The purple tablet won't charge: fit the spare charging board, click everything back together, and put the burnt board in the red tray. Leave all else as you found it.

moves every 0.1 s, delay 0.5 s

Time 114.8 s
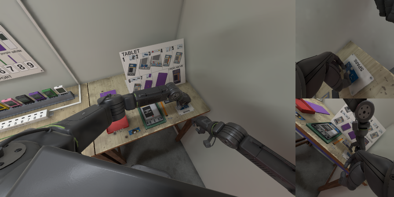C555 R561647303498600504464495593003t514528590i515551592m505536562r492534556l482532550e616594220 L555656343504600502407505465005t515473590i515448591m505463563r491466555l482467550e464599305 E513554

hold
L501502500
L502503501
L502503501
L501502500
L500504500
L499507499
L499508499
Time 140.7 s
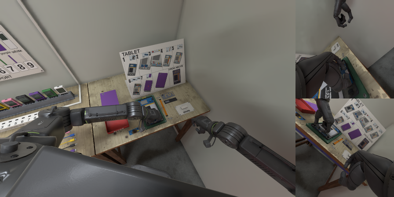C555 R562647303498600504464495593003t514528590i515551592m505536562r492534556l482532550e616594220 L509657316504600502407505464005t515473591i515449592m506463557r492465551l482466546e413602292 E513554

L475512487499499500500
L487511493
hold
hold
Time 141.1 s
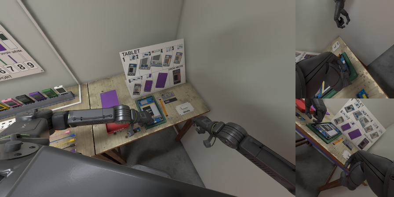C555 R562647303498600504464495593003t514528590i515551592m505536562r492534556l482532550e617594220 L494654309504600503407505463002t515471590i515450592m506463562r492466555l482467550e397594284 E513554

hold
hold
hold
hold
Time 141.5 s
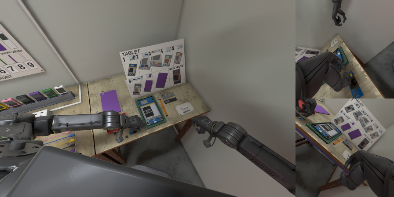C555 R562647303498600504464495593003t514528590i515551592m505536562r492534556l482532550e617594221 L486658305505600502408505462002t515471590i515450592m506463562r492466556l482467550e393592280 E513554

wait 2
L500505498
L501510498
L500513498
L500511499
L500507499
hold
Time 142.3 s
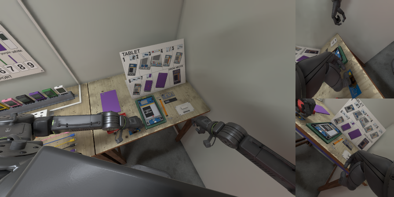C555 R562647303498600504464495593003t514528590i515551592m505536562r492534556l482532550e617594221 L486659305504600502408505462002t515471590i515450592m506463562r492466556l482467550e393592280 E513554

hold
hold
Lt500496500i501505500
hold
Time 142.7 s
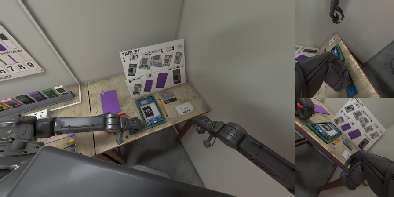C555 R562647303498600504464495593003t514528590i515551592m505536562r492534556l482532550e617594221 L486662305505600502408505462002t515471590i515450592m506463562r492466556l482467550e394594279 E513554

Li501505500
Lt500501500i500501499
Lt500498499i500503498m500500499r500500498l500500499
Lm500500497l500500498
Lr500500497
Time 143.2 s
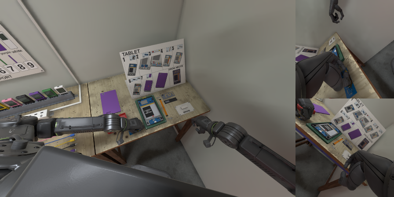C555 R562647303498600504464495593003t514528590i515551592m505536562r492534556l482532550e617594221 L486663305504600502408505462000t515469590i516453592m506463562r492466556l482467550e394594279 E513554

Lm500500497l501499498
Lr500500498
Lm500500498r500499498
L500498500
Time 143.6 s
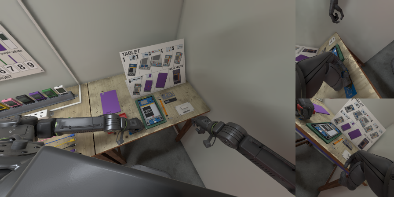C555 R562647303498600504464495593003t514528590i515551592m505536562r492534556l482532550e617594221 L486663305504600502408505462000t515470591i516453592m506463562r492466555l482467549e394594279 E513554

L500495500
L500493500
L499495499
hold
Lt500496498l500500499
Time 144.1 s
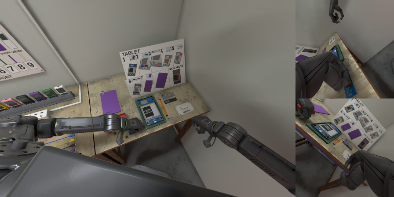C555 R562647303498600504464495593003t514528590i515551592m505536562r492534556l482532550e617594221 L486663305504600502408505462000t515470591i515453592m506463558r492466552l482466547e394594279 E513554

hold
hold
hold
hold
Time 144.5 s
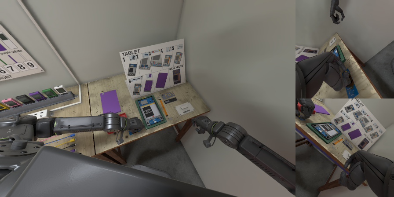C555 R562647303498600504464495593003t514528590i515551592m505536562r492534556l482532550e617594221 L486661305504600502408505462000t514470591i515453592m506463557r492465551l482466547e394593280 E513554

hold
hold
L503492501
L508486503500500501500
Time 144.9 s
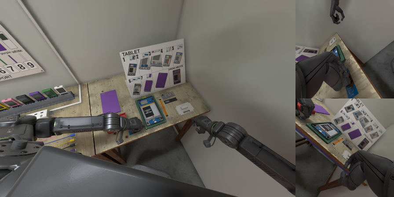C555 R562647303498600504464495593003t514528590i515551592m505536562r492534556l482532550e617594221 L486661305504600502408505462000t514470591i515453592m506463557r492465551l482466546e394593279 E513554

L520481509500501502500
L533482515499501503500
L545487521499501504500
L552492524498500505500e550519535
L554496524498500505500
L551499523498500504500
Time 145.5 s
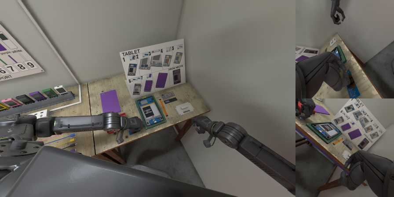C555 R562647303498600504464495593003t514528590i515551592m505536562r492534556l482532550e617594221 L487659305504600502408505462000t514470591i515453592m506463557r492465551l482466546e394593280 E513554

L540504518499501503500
L526509512500500502500
L513508506
hold
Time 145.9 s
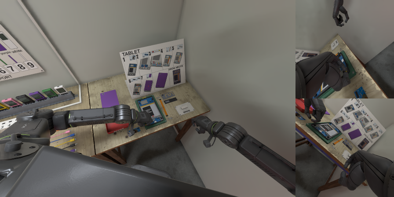C555 R562647303498600504464495593003t514528590i515551592m505536562r492534556l482532550e617594221 L499655312500600500407500462000t514470591i515453592m506463557r492465551l482466546e405598289 E513554

L501501500
hold
hold
hold
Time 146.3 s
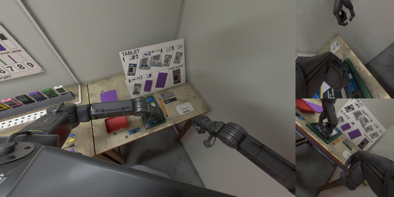C555 R562647303498600504464495593003t514528590i515551592m505536562r492534556l482532550e616594220 L513656318495600498407495463000t514470591i515453592m506463557r492465551l482466546e420602297 E513554

hold
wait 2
L499503499
L499505499500501500500
L499505499
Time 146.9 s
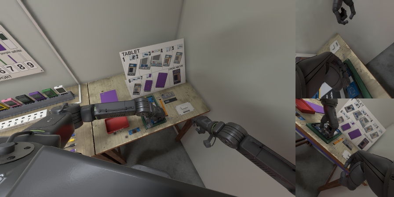C555 R562647303498600504464495593003t514528590i515551592m505536562r492534556l482532550e617594220 L515657319495600498407495462000t514470591i515453592m506463557r492465551l482466546e422603297 E513554

hold
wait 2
Lt501498499i500501500
Lt500500501i500501500
Lt500501500i500499500
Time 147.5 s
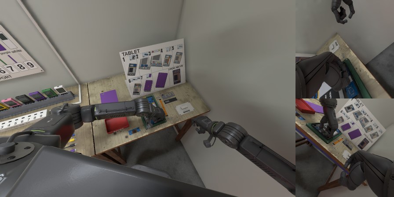C555 R562647303498600504464495593003t514528590i515551592m505536562r492534556l482532550e617594220 L515658319495600498407495463000t514470591i515453592m506463557r492465551l482466546e423603297 E513554

hold
hold
Li500499500
hold
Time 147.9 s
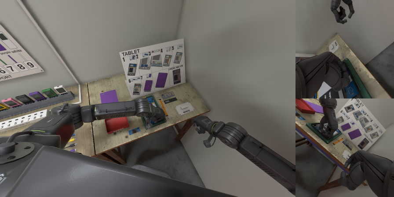C555 R562647303498600504464495593003t514528590i515551592m505536562r492534556l482532550e617594220 L515659319495600498407495463000t514470591i515453592m506463557r492465551l482466546e423603297 E513554

Li500499500
hold
Li499499500
Li499499501
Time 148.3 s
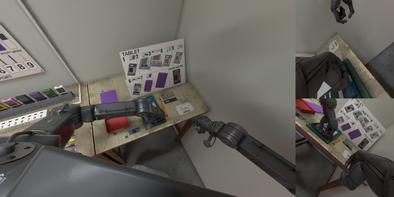C555 R562647303498600504464495593003t514528590i515551592m505536562r492534556l482532550e617594220 L515659319495600498407495463000t514470591i516453592m506463557r492465551l482466546e423603297 E513554

hold
hold
L499494500i500499500
L498489501500502499500t500501500i499497500
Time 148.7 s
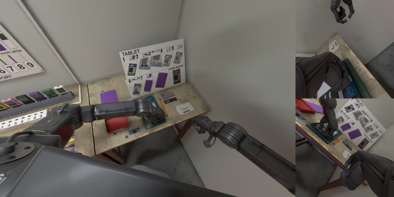C555 R562647303498600504464495593003t514528590i515551592m505536562r492534556l482532550e617594220 L515659319495600498407495463000t514470591i516452591m506463557r492465551l482466546e423603297 E513554

L494487505500507498500m500500501r500500501l500500501
L488488509501513496500i500498500m500500503r500500502
L484492513501517495500m500500504
L482495515501518494500r500500502l500500501
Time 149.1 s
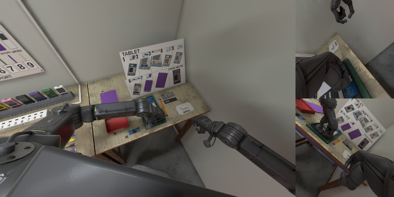C555 R562647303498600504464495593003t514528590i515551592m505536562r492534556l482532550e617594221 L515659319495600498407495463000t514470591i515452592m506463557r492465551l482466546e422603297 E513554

L484497514501516494500i500501500m500500502l500500501
L488498511501512495500r500500502l500500501
L493499506501508497500l500500501
Lm499500501l500500501
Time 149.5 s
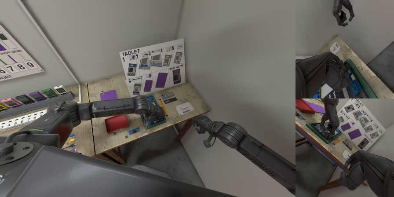C555 R562647303498600504464495593003t514528590i515551592m505536562r492534556l482532550e617594220 L513655321498600499404498472003t514471590i515449592m506463559r492466552l482466547e419599299 E513554

Lr500501501l500500501
hold
hold
Ll501501501
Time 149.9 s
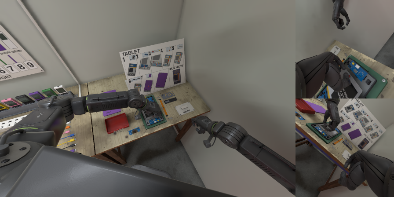C555 R562647303498600504464495593003t514528590i515551592m505536562r492534556l482532550e617594220 L509654325503600500401503488003t514471591i515449592m506463561r492466554l482466548e416595300 E513554

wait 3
L499504499
L498509499500501499500
L498512499
L499512499
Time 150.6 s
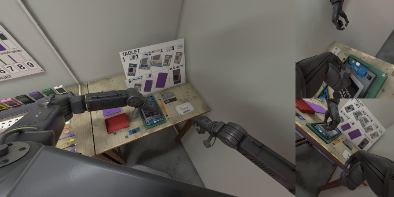C555 R562647303498600504464495593003t514528590i515551592m505536562r492534556l482532550e617594220 L508654326504600501400504491003t514471591i515450592m505463562r492467555l482467550e415594300 E513554

hold
hold
L499501499
hold
Lt501495500i501505500
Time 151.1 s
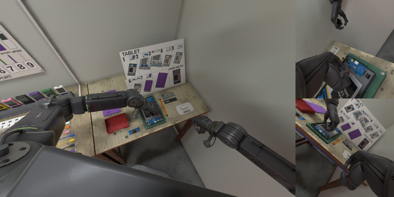C555 R562647303498600504464495593003t514528590i515551592m505536562r492534556l482532550e617594220 L508656326505600500400505492003t514471591i515450592m505463562r492467555l482467550e415595300 E513554

hold
Li500506500
Lt500499499i500502498
Lt500498498i500503497m500500498r500499498l500500499
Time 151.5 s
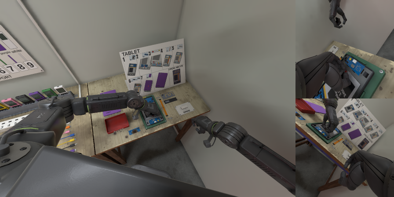C555 R562647303498600504464495593003t514528590i515551592m505536562r492534556l482532550e617594220 L508659326505600500400505492003t514471591i515450592m505463562r492467555l482467550e416596299 E513554

Lm500500497r500500498l500500498
Lr500500497
Lm500500497l500500498
hold
